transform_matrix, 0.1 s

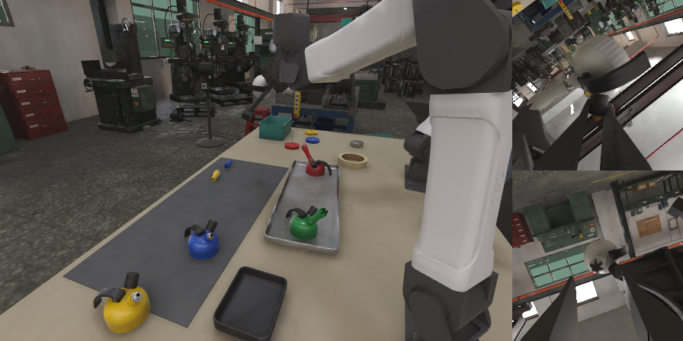R 398 -129 264, 92 32 -23, -31 95 10, 50. L 472 -74 292, 40 -92 -1, 63 26 73, 18. Camera 178 583 363, 41 -81 -43, -89 -46 1
right matrix: -0.247 -0.306 0.919 0.398 0.018 0.947 0.320 -0.129 -0.969 0.096 -0.229 0.264; gripper: 0.050
left matrix: 0.664 0.634 0.395 0.472 0.296 0.262 -0.918 -0.074 -0.686 0.727 -0.014 0.292; gripper: 0.018

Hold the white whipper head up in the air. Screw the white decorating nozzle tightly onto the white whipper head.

right matrix: -0.083 -0.264 0.961 0.396 -0.243 0.940 0.238 -0.125 -0.967 -0.214 -0.142 0.268; gripper: 0.049
left matrix: 0.664 0.634 0.396 0.472 0.297 0.262 -0.918 -0.074 -0.686 0.727 -0.014 0.292; gripper: 0.008
